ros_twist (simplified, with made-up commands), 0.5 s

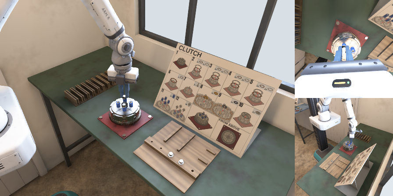R 535 7 112, 0 1 -100, 67 -74 -1, 11. Camera 188 -643 672, 45 64 -62, 82 -57 1

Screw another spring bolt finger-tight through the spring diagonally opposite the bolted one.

twist: {linear: {x: 0.000, y: 0.001, z: 0.000}, angular: {x: 0.00, y: 0.00, z: -0.71}}
gripper: {position: 0.026}
